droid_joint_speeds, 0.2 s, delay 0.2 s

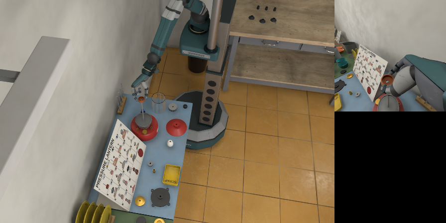R joints -71 35 105 -12 54, 238 640 330, -33 55 -77, 86 51 0, 20, tips 15 22 124, 15 70 125, 6 45 65. Torso joints 785. Base. Camera -226 1664 1763, 17 -56 -81, -96 -29 0

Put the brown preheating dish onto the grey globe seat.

[0.00, 0.33, -0.03, -0.30, 0.00, 0.95, 0.000, 0.000, 0.000, 0.000, 0.000, 0.000, 0.000, 0.000, 0.000, 0.000, 0.000, 0.000, 0.00]
